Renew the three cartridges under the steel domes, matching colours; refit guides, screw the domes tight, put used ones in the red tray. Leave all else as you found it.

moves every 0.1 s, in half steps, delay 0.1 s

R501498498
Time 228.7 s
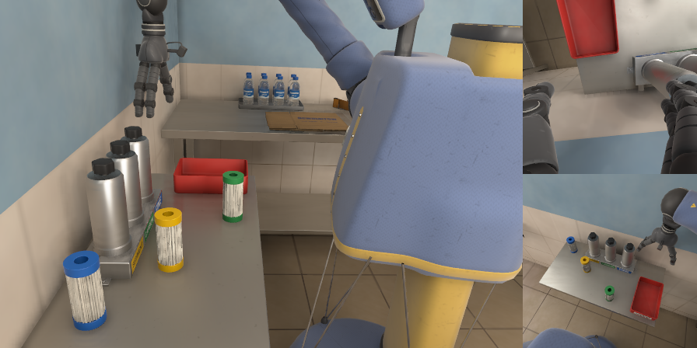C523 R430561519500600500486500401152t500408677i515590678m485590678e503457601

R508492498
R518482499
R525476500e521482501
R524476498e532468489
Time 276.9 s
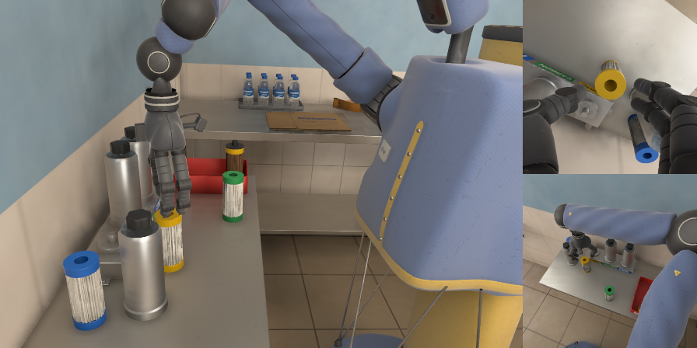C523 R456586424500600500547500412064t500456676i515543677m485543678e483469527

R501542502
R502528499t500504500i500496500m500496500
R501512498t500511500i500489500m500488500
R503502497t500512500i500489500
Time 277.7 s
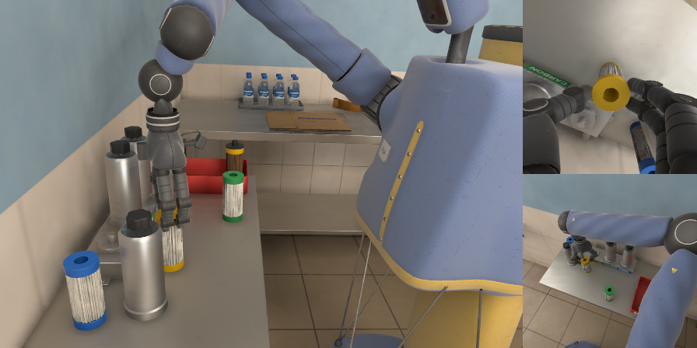C523 R456595425500600500547500412045t500465677i515533678m485534678e479474527

R501494498t500513496i500491498m500489497
R499468498t500514497i500489498m500487498e513484501
R494440500t500513497m500487497e523468502
R471420499e525466500
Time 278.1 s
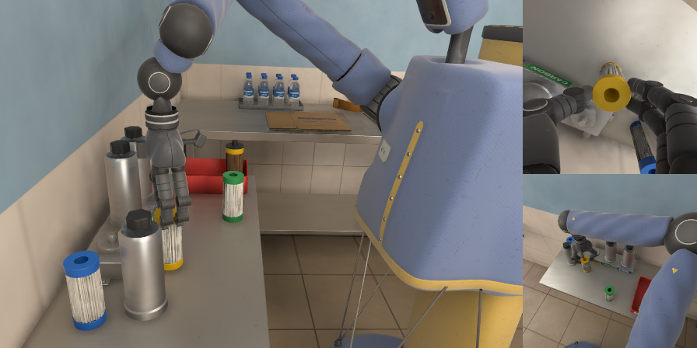C523 R456593425500600500547500412043t500467676i515533677m485533678e480473527

R444418498t500514496e522470490
R421434498e515482478
R407452500e506492467
R405474500e499504463
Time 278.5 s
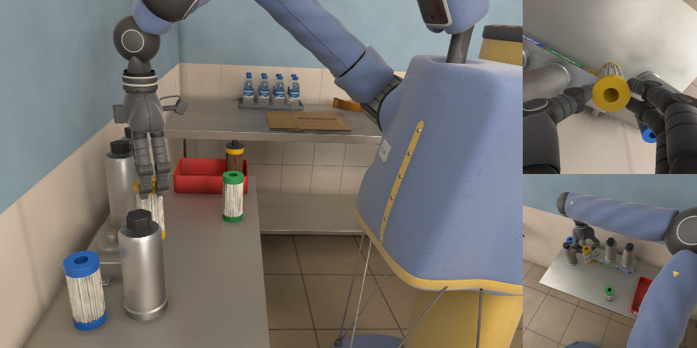C523 R444577425500600500548500412043t500467676i515532678m485533678e486466525

R413490500e492512463
R446508500e487518474
R479518499501500502500e487516489
R498514501
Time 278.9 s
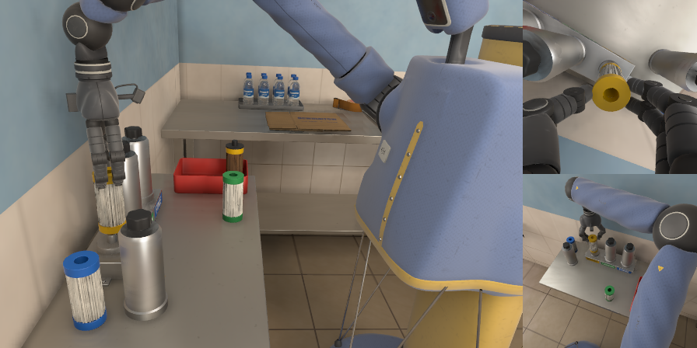C523 R427574425501600500547500412043t500467676i515532678m485533678e485467519

hold
R503498497
hold
hold
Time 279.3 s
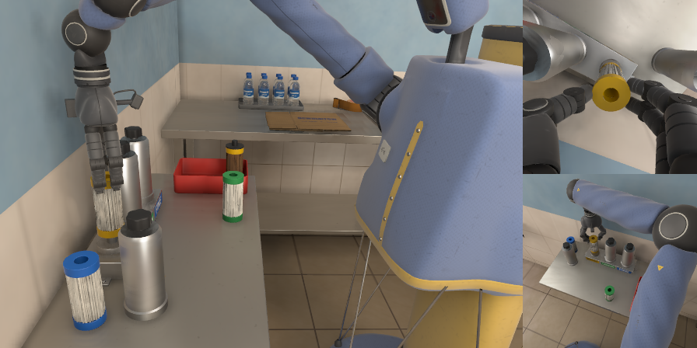C523 R426576425500600500547500412043t500467676i515532678m485533678e484468519

hold
R504498499
R504500499
R501504498
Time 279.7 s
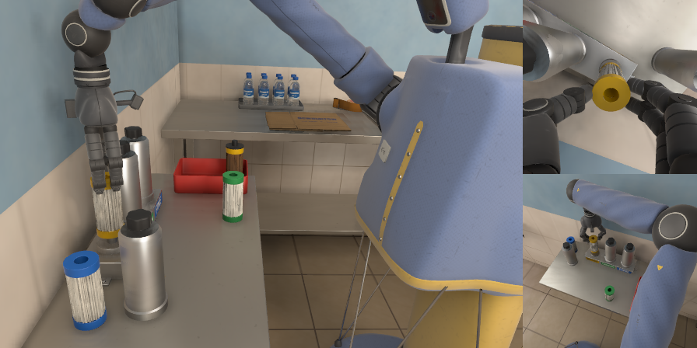C523 R426577425500600500547500412043t500467676i515532678m485533678e484468519

R501506498
R501508498
R504508499
R504508499
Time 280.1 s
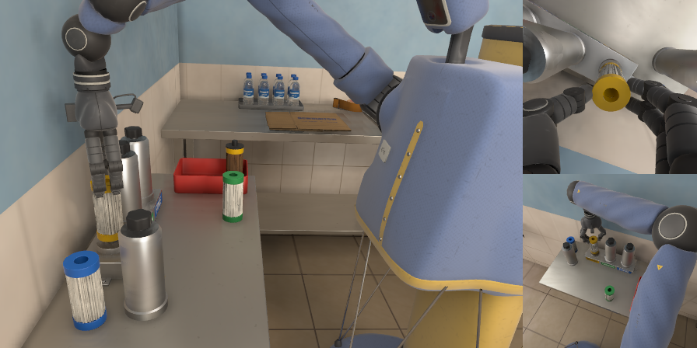C523 R426579425500600500547500412043t500467676i515532678m485533678e483469519

R502508499
R501510498
R503510497
R503508497
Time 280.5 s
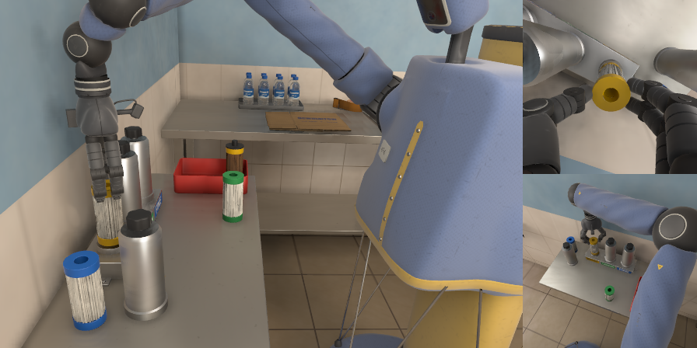C523 R426581425500600500547500412043t500467676i515532678m485533678e482471519

R502506499
R502498499
hold
R503498497
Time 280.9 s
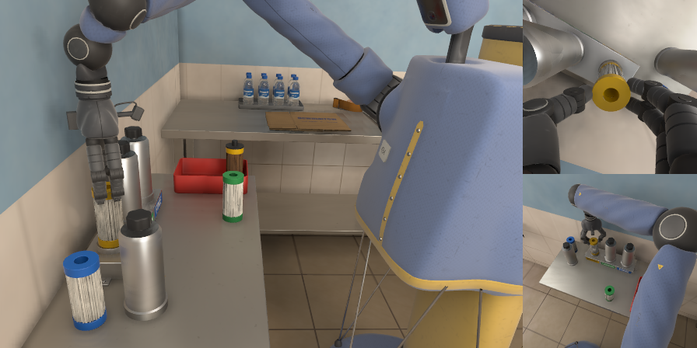C523 R426582425500600500547500412043t500467676i515532678m485533678e481471519

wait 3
Rt500513497m500489498
R502498499500504500500t500506499i500495499m500495499
R502498499500508500500t500499500i500501500m500501500
Rt500498500i500502500m500502500
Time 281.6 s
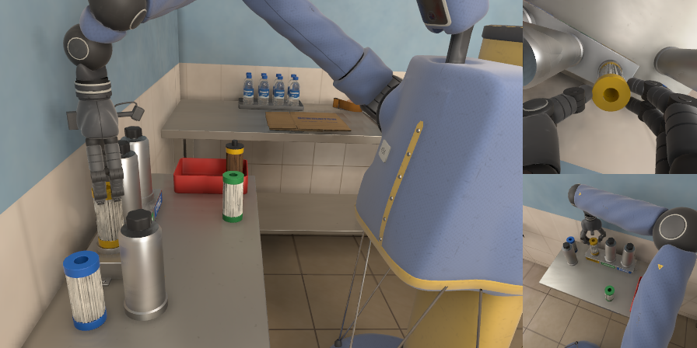C523 R426582425500600500546500411044t500466676i515533678m485533678e481471519

R501494498t500497500i500503500m500503500
R502472499t500497500i500504500m500503500
R506444500t500502500i500499500m500498500
R522424513t500509499i500493499m500493499
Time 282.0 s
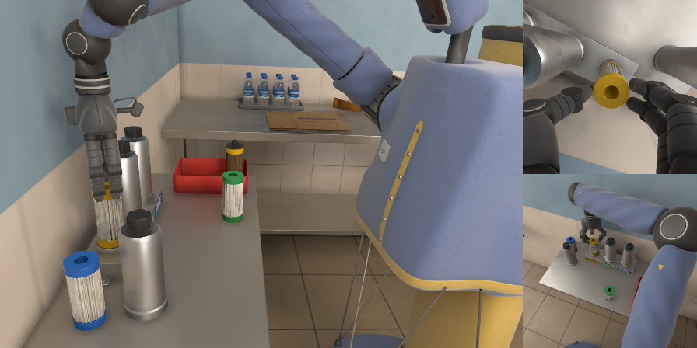C523 R426578425500600500544500410051t500463676i515536678m485536678e482471519

R539420529t500503500i500497500m500497500e535456530
R554432548t500508500i500491500m500491500e536456552
R566450561t500503501i500491501m500491501
R570468571t500504500i500496500m500495500
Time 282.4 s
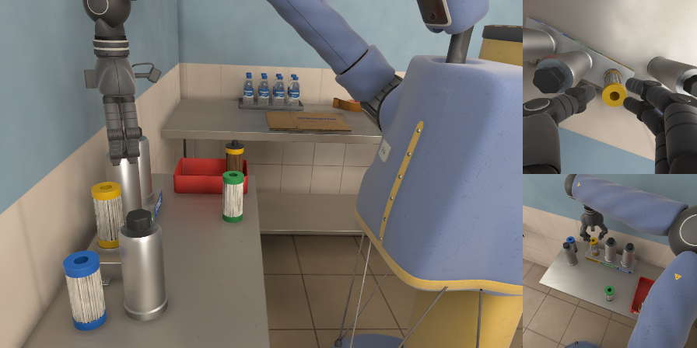C523 R435563433499600500544500410036t500470676i515529678m485529678e490461527

R569478575t500504500i500495500m500495500
R566488578501498498500t500506499i500497499m500496499e527490586
R564494580t500503500i500497500m500498500e529492588
R563500583t500503499i500497499m500497499
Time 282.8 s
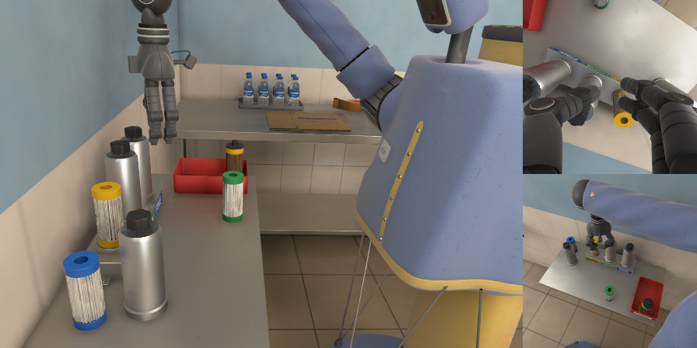C523 R449560450499600500545500411025t500476676i515523678m485523678e496457548

R560504586t500508497i500493498m500493498
R556510589t500500501i500500501m500500501
R554512589502498499500i500502501m500502501e532512591
R552516590e536514590
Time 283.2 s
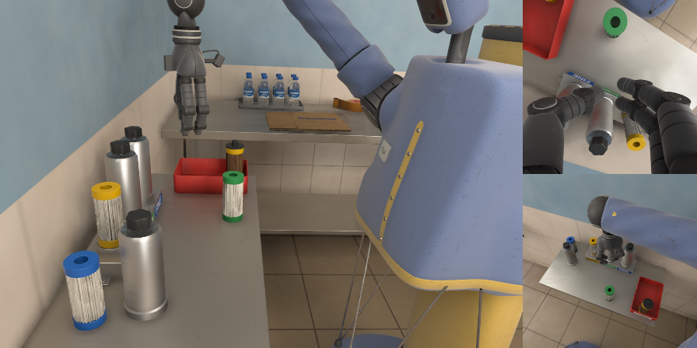C523 R463562472499600500546500411020t500478676i515521678m485521678e505458574

R548518589e534520590
R544520590t500499500e532526591
R541522593501498498500e534530590
R537524594e538534589
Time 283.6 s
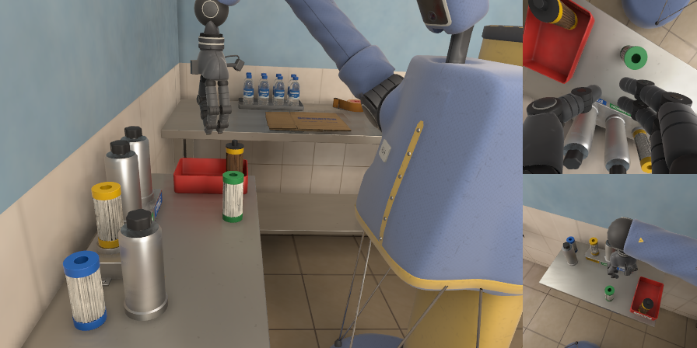C523 R472566489499600500546500411023t500477677i515523678m485522678e511462589

R534526592e540540589
R532528593e539544587
R529528594e541546584
R524532593e542552582
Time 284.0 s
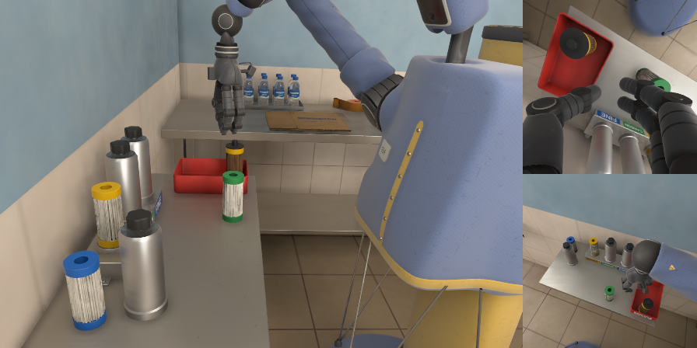C523 R479572510500600499547500412024t500476677i515523678m485522678e520470609

R519534590502498499500e541556578
R514528577e535550563
R509520558
R506510530
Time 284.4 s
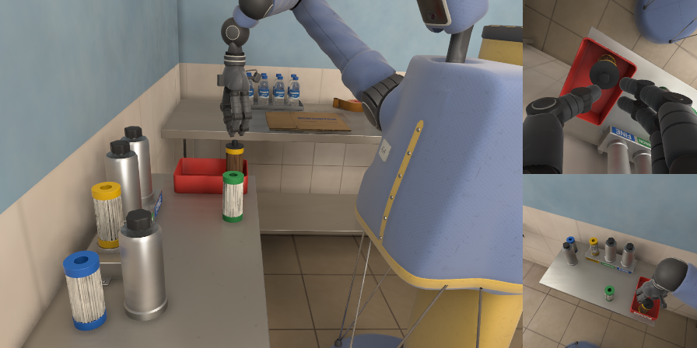C523 R483579529500600499548499412024t500476677i515523678m485522678e530481625

R502500508
hold
hold
R502520499
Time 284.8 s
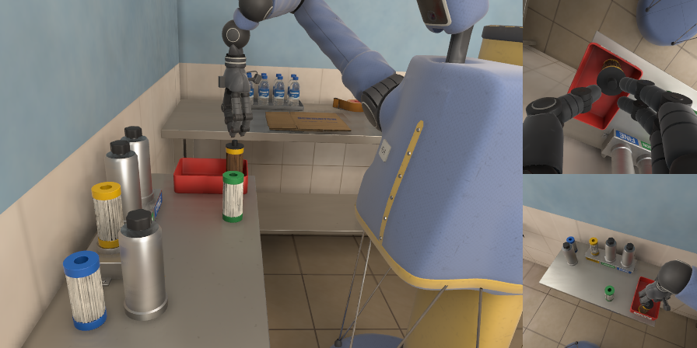C523 R483580531500600500548500412024t500476677i515523678m485522678e531484628

R502540499
R502538499
R501524498e495512503
R503510497
